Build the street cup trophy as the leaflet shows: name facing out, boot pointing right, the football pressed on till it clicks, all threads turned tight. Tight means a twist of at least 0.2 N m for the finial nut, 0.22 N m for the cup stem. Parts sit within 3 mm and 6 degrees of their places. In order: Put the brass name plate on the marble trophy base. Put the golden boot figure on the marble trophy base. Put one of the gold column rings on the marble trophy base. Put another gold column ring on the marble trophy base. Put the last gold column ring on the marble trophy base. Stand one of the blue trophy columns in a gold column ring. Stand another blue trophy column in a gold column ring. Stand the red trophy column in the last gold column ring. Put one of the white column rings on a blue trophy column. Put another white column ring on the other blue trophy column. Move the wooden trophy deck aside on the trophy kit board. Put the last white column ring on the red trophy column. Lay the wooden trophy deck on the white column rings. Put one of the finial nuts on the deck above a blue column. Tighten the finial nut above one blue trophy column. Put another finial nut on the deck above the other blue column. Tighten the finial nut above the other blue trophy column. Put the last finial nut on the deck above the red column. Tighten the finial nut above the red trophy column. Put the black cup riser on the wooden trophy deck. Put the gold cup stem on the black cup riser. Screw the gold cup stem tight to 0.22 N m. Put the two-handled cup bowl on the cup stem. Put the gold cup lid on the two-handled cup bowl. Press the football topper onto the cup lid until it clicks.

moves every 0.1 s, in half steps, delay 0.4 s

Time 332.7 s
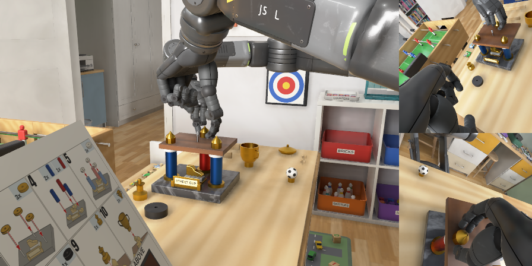C515 R504561487499600500567501426029t515524624i524569625m506569625r490540566l479539559e561510511 L501532395512599508553500415027t516483607i516424608m506456574r490460566l479461560e558507317

R504498499500504498500t500509500
R504498499500508498500t500506500m500496500
R502498498500508500500t500498500i500496500m500496500
R502498498500508500500i500496500m500496500
R503498497500516500500
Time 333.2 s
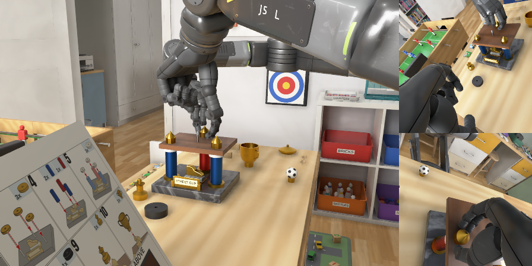C515 R504561487500600500566500425024t515527624i524566625m506566625r490540566l479539559e560511511 L501532395512599508553500415027t516483607i516424608m506456574r490460566l479461560e558507317

R502496498500550500500t501511498i499498499m500497498r500500499
R502498500500586502500t502521495i499494498m500493497r500500497l500500497
R502496500500608502500t503529491i498490496m500489495e580498583
R502496498500616502500t503525491i498489496r500500497l501500497
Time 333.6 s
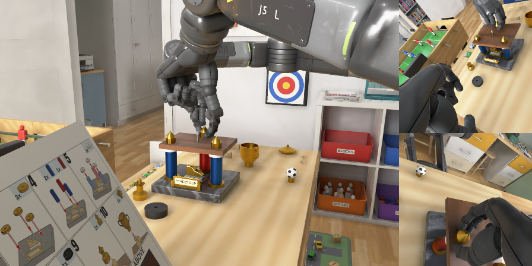C515 R505561487501600501561500421022t515525624i524562625m506562625r490540566l479539559e562511512 L501532395512599508553500415027t516483607i516424608m506456574r490460566l479461560e558507317

R502496498500616500500t503525491i498487496m499486494r500500497l501501498
R502496498500614502500l501501498e582490557
R500496498500608502500r500500497l500500498
R500496498500602502500t504525491r500500497l500500498
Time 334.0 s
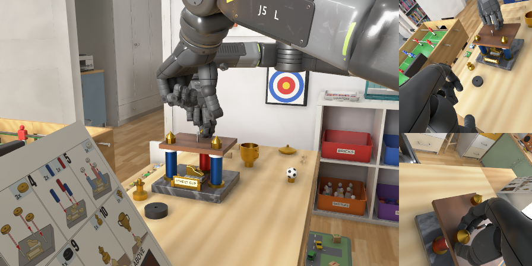C515 R504561487500600501511501401017t515530624i524562625m507562625r490540563l479539557e575511526 L501532396512599508553500415027t516483607i516424608m506456574r490460566l479461560e558507317

R500496498500596502500
R500496498500592502500t505525491r500501498l500501498
R500496498500590500500
R500496498500590500500
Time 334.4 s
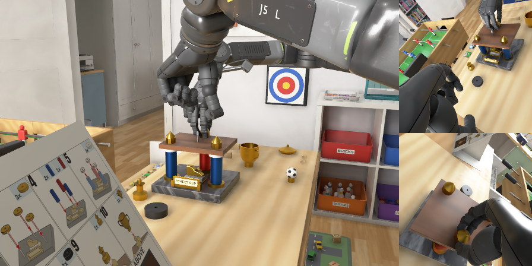C515 R504561487501600501435501424016t514530624i524561625m506562625r490540560l479540554e589509536 L501532395512599508553500415027t516483607i516424608m506456574r490460566l479461560e558507317

R500496498500592500500r500501499l500501499
R500496498502598500500
R500496498502606500500e444476467
R500496500502614500500m500488494r499501499
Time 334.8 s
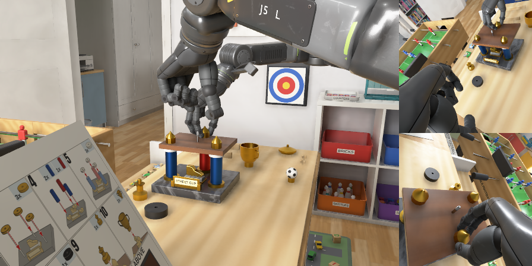C515 R504561487501600500403501475016t514530624i524561625m506561625r490540558l478541552e593508537 L501532395512599508553500415027t516483607i516424608m506456574r490460566l479461560e558507317

R502496500502616500500
R502496500502616500500e415478432
R502496500502616500500m500488495r500501499
R502496500500616498500e423484424
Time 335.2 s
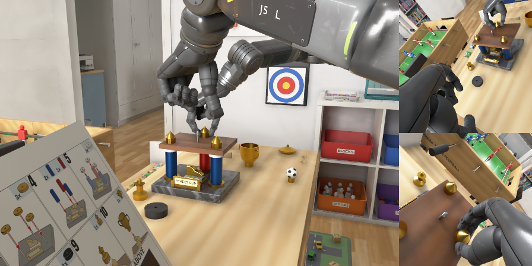C515 R504561487500600500405500532016t514530624i524561625m506561625r490541557l478542551e584504532 L501532395512599508553500415027t516483607i516424608m506456574r490460566l479461560e558507317

R502496500500616498500e428482419
R502496498502594498500e448476431 L502498498
R502496498502554498500
R502496500t507525491i497489496m499488495
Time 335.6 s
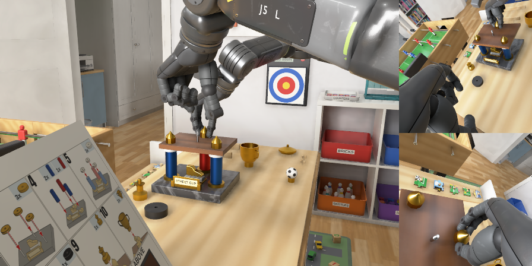C515 R504561488500600500463500593016t514530624i524561625m506561625r490542556l478542551e570501520 L501532395512599508553500415027t516483607i516424608m506456574r490460566l479461560e558507317

hold
hold
R502496500500498500500t504518494i498492497m500492496
R502496500500494500500t501506498i500497499m500498499
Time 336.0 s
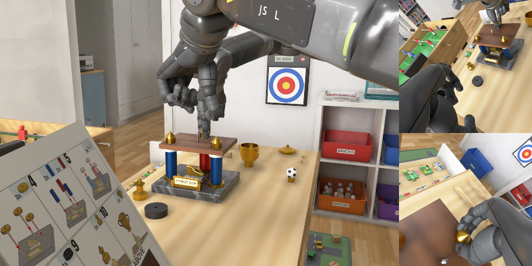C515 R504561487500600501504499600016t513530624i524561625m506561625r490543556l478542551e563498511 L501532395512599508553500415027t516483607i516424608m506456574r490460566l479461560e558507317

R502496500500492498500t499500500i501500500m500501500
R500496500498490498500t499499500i500501500m500501500
R500496500498480498500t500499500i500502500m500502500
R502498498500464500500t500499500i500503500m500502500e517492518
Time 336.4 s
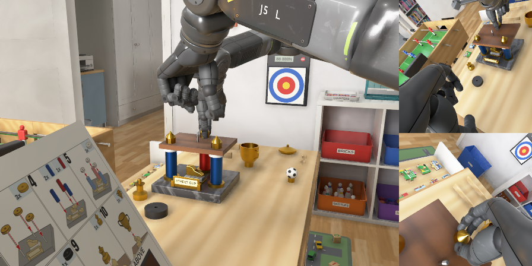C515 R505561488499600501503499600016t515529624i524561625m505561625r490543556l478542551e563498511 L501532395512599508553500415027t516483607i516424608m506456574r490460566l479461560e558507317

R502498498500436500500t500496500i500505500m500506500r500499501l500499501
R502498498500408500500t500497500i500505500m501505500r500497503l500500503
R502498500500392500500m501504500r500498506l501498505e567508568
R502498498500388500500t501500500l500499503
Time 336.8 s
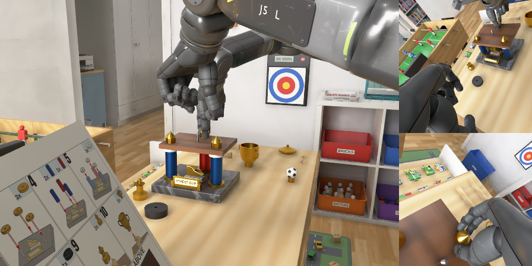C515 R504561488500600500489500599022t514526625i524563625m505563625r490543556l478542551e565497514 L501532395512599508553500415027t516483607i516424608m506456574r490460566l479461560e558507317

R502498498498388500500t501501500r500500503l501497504
R502498498498390500500r500500502l501499503e577524558
R502498498500392500500t500501500r500500502
R503496497500396500500r500500502
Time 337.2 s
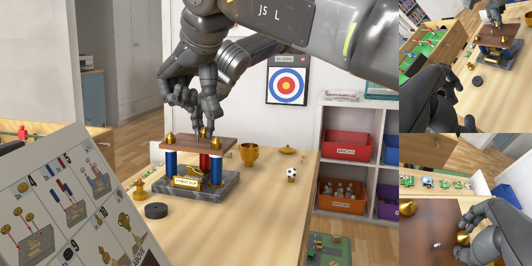C515 R504561488500600500437500578030t514523624i524568625m506568625r490540560l478540555e577498525 L501532395512599508553500415027t516483607i516424608m506456574r490460566l479461560e558507317

R500496498498404502500r500500502l500500501
R500496498498410502500r500500502l500500501
R500498498498414500500l500500501
R500498498498414500500
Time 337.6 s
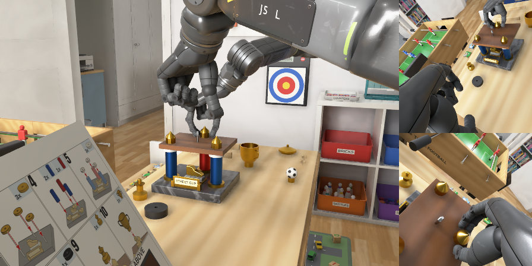C515 R504561487501600501400501507029t515525624i524568625m506569625r490540564l479539558e590503535 L501532395512599508553500415027t516483607i516424608m506456574r490460566l479461560e558507317

R500498498500414500500
R502498498500408502500e468526487
R504496499500400500500
R504498499498394500500
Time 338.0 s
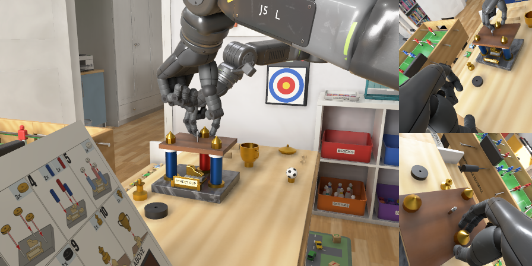C515 R504561487501600500413501451029t515525624i524568625m506569625r490540566l479539559e593507537 L501532395512599508553500415027t516483607i516424608m506456574r490460566l479461560e558507317

R503496497500390500500
R503498497500388500500
R503496497500388500500
R503498497500388500500e410496415
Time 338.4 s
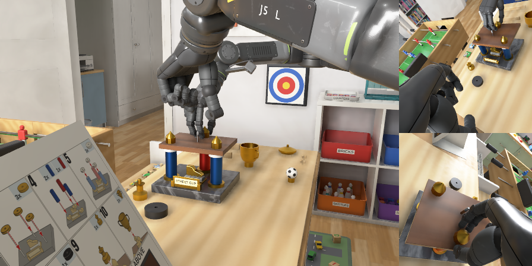C515 R504561488501600501460501408029t515525624i524568625m506569625r490540566l479539559e584511533 L501532395512599508553500415027t516483607i516424608m506456574r490460566l479461560e558507317

R503498497500386500500
R502496498500410500500
R502496498502450500500
R504496501502484500500
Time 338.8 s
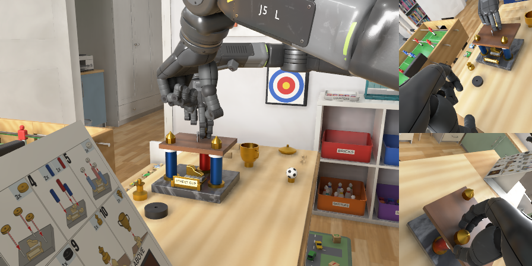C515 R504561487500600500523500403029t515525624i524568625m506569625r490540566l479539559e568512520 L501532395512599508553500415027t516483607i516424608m506456574r490460566l479461560e558507317

hold
R504498501
Rt500503500i500498500m500497500
R502498498502502500500t500505500i500496500m500495500
